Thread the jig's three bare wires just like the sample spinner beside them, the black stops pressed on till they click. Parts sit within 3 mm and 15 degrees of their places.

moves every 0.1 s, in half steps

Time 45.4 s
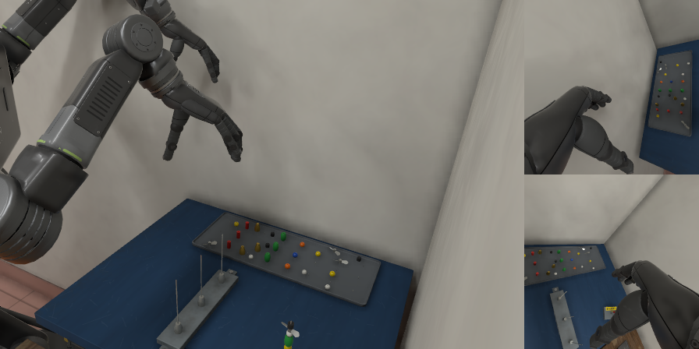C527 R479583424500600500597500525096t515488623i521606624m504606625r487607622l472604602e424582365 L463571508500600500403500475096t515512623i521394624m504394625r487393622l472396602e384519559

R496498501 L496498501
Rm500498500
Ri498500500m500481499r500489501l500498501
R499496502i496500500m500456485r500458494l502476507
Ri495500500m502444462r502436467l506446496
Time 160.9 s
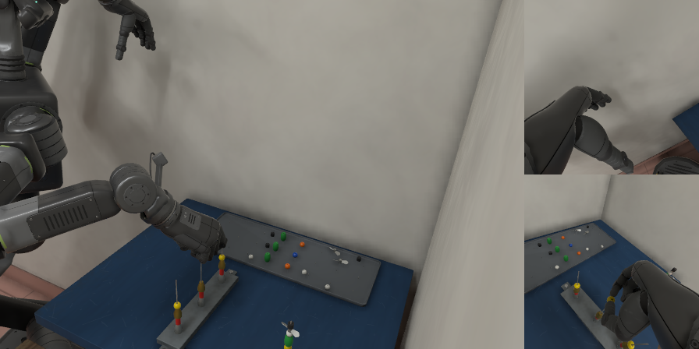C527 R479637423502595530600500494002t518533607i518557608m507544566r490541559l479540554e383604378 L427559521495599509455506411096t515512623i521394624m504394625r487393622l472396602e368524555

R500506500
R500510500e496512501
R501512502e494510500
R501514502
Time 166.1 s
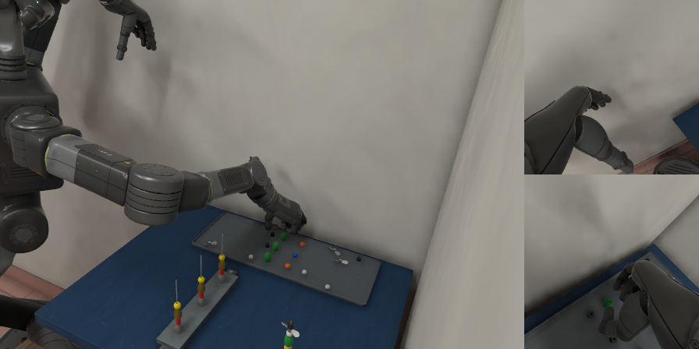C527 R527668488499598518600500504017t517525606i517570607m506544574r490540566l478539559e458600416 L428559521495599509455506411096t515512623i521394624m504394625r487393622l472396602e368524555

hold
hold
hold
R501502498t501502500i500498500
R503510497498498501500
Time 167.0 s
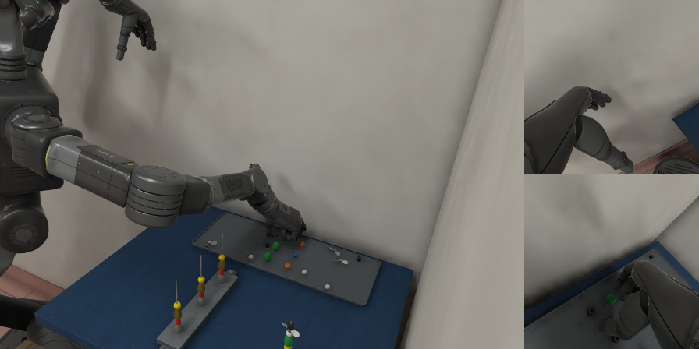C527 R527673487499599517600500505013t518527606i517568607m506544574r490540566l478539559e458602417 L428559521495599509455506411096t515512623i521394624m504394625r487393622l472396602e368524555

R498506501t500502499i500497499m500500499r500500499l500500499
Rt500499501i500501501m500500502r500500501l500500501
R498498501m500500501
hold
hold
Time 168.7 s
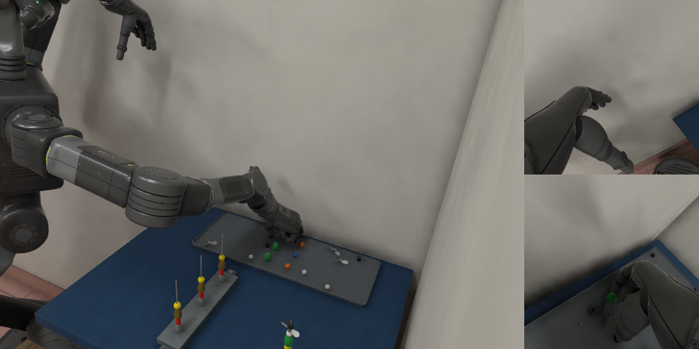C527 R527674487499599517600500505004t518532606i519559608m506544570r490540562l479540556e458602417 L428559521495599509455506411096t515512623i521394624m504394625r487393622l472396602e368524555

R498492501m500500497l500500498
R496484499i500496498m500500497r500501497l500500498
R490470493500502500500
R480458481500506500500t500503498m500501498l500501499
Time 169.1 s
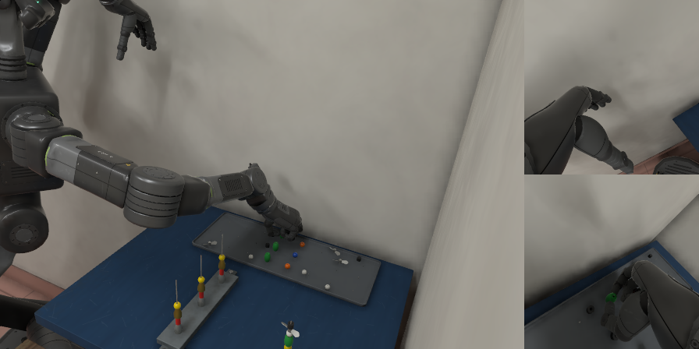C527 R526671486499599517600500504003t518533607i518559608m506544567r490541559l479540554e458601416 L428559522495599509455506411096t515512623i521394624m504394625r487393622l472396602e368524555

R467446464500508500500t500502499i501497499
R450438444500512500500m500501500r500501500
R437434429500514500500m500500501r500500501l500500501
R434430424500514500500t499501499
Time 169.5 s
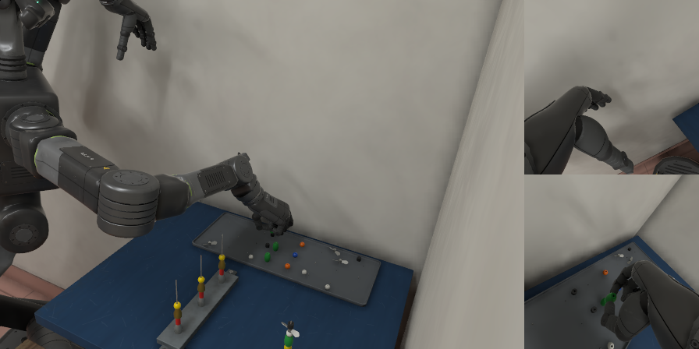C527 R517659475501599517600500496004t518533606i519559608m506545567r490541559l478541554e450598405 L428559521495599509455506411096t515512623i521394624m504394625r487393622l472396602e368524555

R432430424501514502500
R432428426501516502500t500502499
R432430424501516502500i500496498
R434430425500514500500m500500499r500501499l501500499
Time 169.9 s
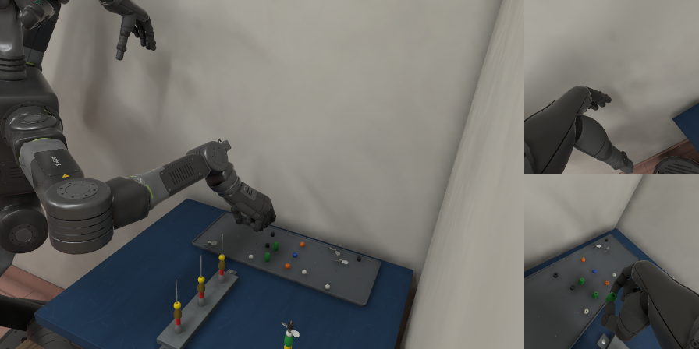C527 R506648462503598518599500486004t518533606i519559608m506544567r490541560l478540554e435597392 L428559521495599509455506411096t515512623i521394624m504394625r487393622l472396602e368524555

R434430424500514500500
R434430425499514502500e416514456
R437444429499514502500m500500499e421520467
R445468439501512502500
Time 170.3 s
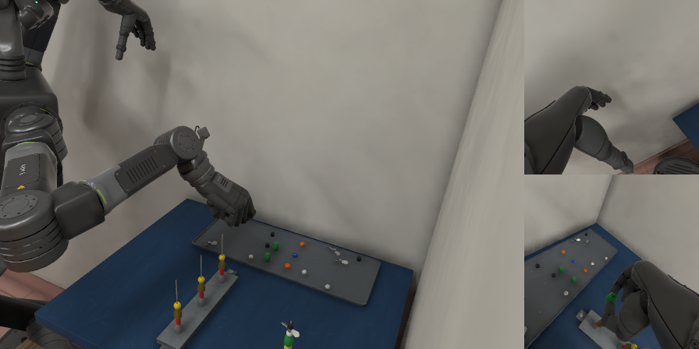C527 R492634446505598517597500476004t518533606i518559608m507544566r490542559l479540553e418599383 L427559521495599509455506411096t515512623i521394624m504394625r487393622l472396602e368524555

R460494456501510502500
R479514477
R494520493t500501499i501497498
R501514502m500500501
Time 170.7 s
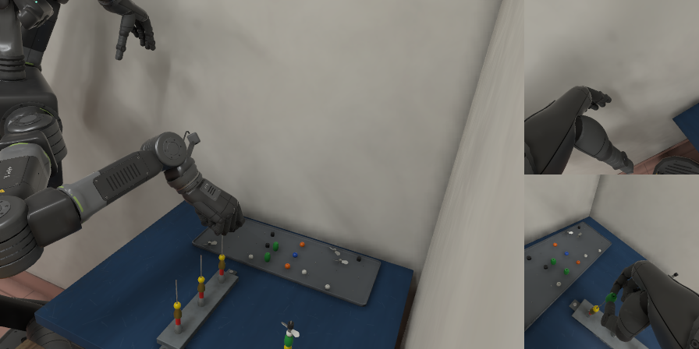C527 R488636441505598517596500473004t518533606i518559608m507544565r490542559l479540553e410600380 L427559521495599509455506411096t515512623i521394624m504394625r487393622l472396602e368524555

Rm500500502r500500501l500500501
hold
R499498502
hold
R501500502
R504502501
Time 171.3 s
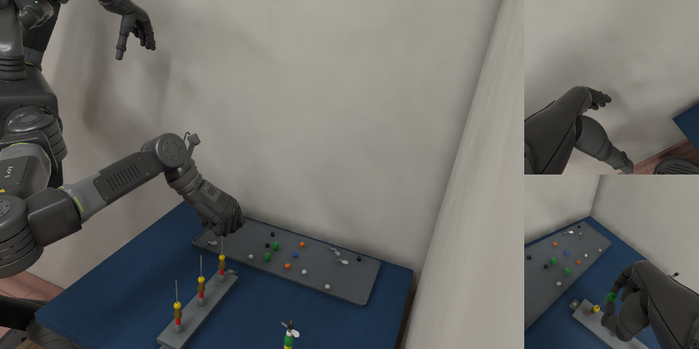C527 R488637441504598517596500473004t518533606i519559608m507544567r490542560l479540554e410600380 L427559521495599509455506411096t515512623i521394624m504394625r487393622l472396602e368524555

R504504501
R501504502
R499508502
R499510502
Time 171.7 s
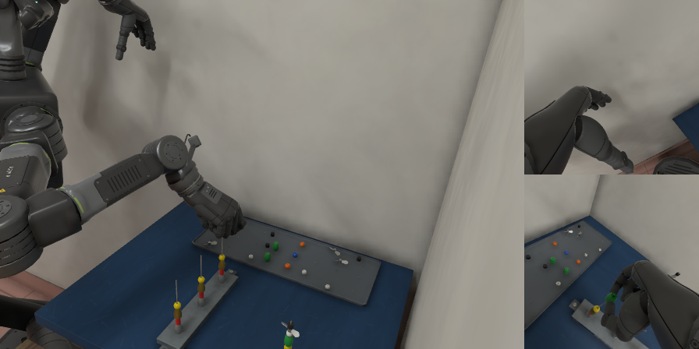C527 R488638441504598517596500473004t518533606i519559608m507544567r490542560l479540554e410600380 L427559521495599509455506411096t515512623i521394624m504394625r487393622l472396602e368524555

R501514502
R501518502
R501530502
R499542502
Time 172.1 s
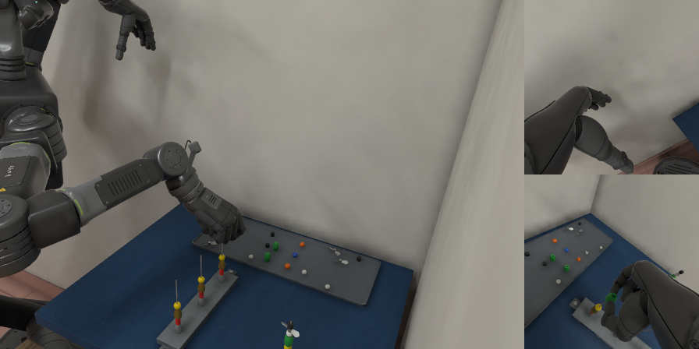C527 R488641441504598517596501473004t518533606i519559608m507544567r490542560l479540554e409599380 L427559521495599509455506411096t515512623i521394624m504394625r487393622l472396602e368524555

R501546502e498506501
R501544502e498502499
R501534502e498502499
R499524502
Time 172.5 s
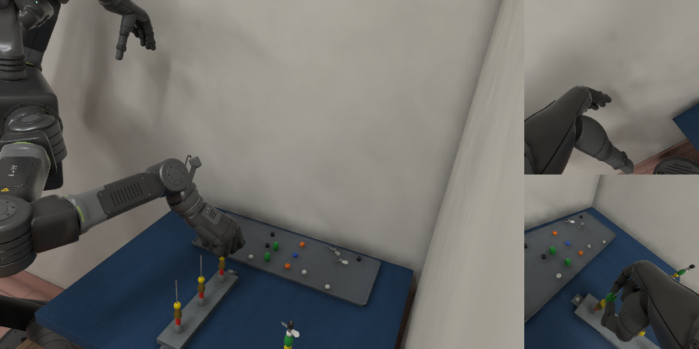C527 R488650441504598517596501473004t518533606i519559608m507544567r490542560l479540554e409599380 L427559521495599509455506411096t515512623i521394624m504394625r487393622l472396602e368524555

hold
R501502502
hold
hold
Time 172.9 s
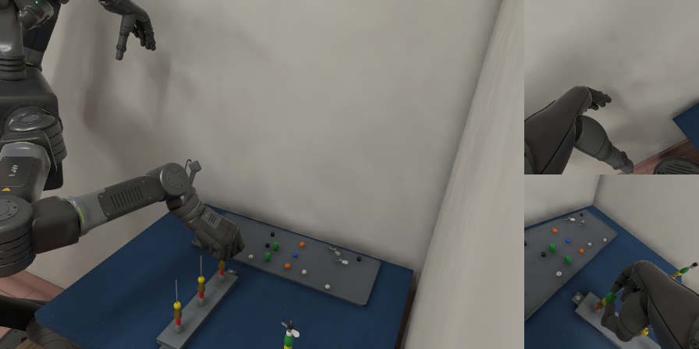C527 R488652440504598517596501473004t518533606i519559608m507544567r490542560l479540554e409599380 L427559521495599509455506411096t515512623i521394624m504394625r487393622l472396602e368524555

hold
hold
R501500504
R503500503
hold
